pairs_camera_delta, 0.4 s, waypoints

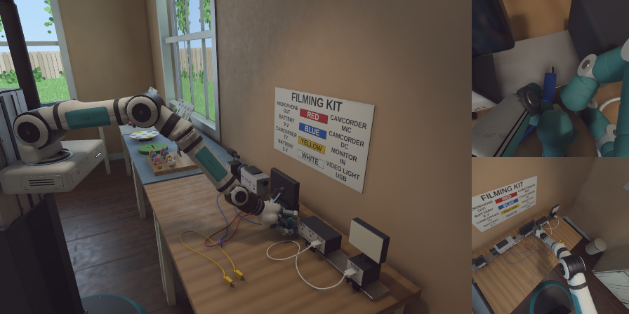R 205 256 1088, 81 49 32, -36 84 -40, 28, tips 0 23 110, 26 -8 108, 11 14 148, 16 -18 82, -15 -6 148. Base. Camera 649, -2 -94 -34

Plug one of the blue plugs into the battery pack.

position x=+0 y=+0 z=+0 grip=-3 thumb thumb_x=+0 thumb_y=+5 thumb_z=-10 index index_x=+0 index_y=+0 index_z=+0 middle middle_x=-5 middle_y=-6 middle_z=-1 ring ring_x=-3 ring_y=+1 ring_z=+11 little little_x=+4 little_y=+4 little_z=+0 | base forward=+0 left=+0 turn_left=+0.0
